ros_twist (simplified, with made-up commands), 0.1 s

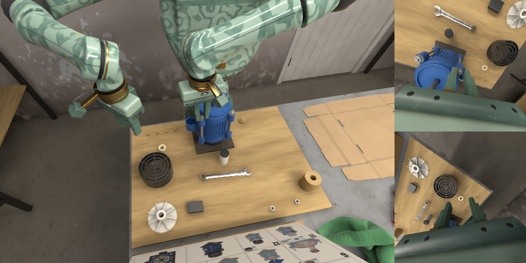R 444 -279 1034, 0 1 -100, -61 -79 0, 40. L 405 -82 1017, 0 0 -100, 22 -97 0, 17. Base. Camera 800 -112 1483, -59 2 -81, 7 100 -2

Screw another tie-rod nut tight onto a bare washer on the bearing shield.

right_twist: {linear: {x: 0.000, y: 0.000, z: 0.000}, angular: {x: 0.00, y: 0.00, z: 0.00}}
right_gripper: {position: 0.040}
left_twist: {linear: {x: 0.008, y: 0.001, z: 0.069}, angular: {x: 0.00, y: 0.00, z: 0.00}}
left_gripper: {position: 0.017}
cmd_vel: {linear: {x: 0.000, y: 0.000}, angular: {z: 0.00}}
